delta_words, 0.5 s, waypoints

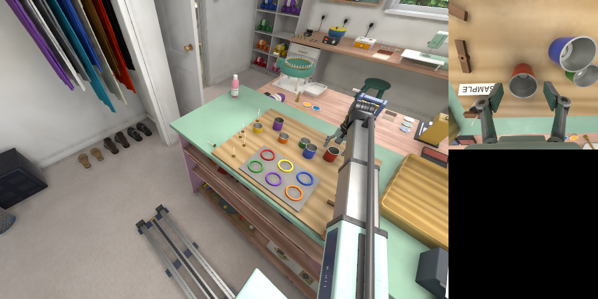R 545 637 588, 0 100 0, -73 0 69, 75. Base. Camera 724, 0 74 68, 100 0 0

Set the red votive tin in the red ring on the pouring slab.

R down 21 near 1 B500500500
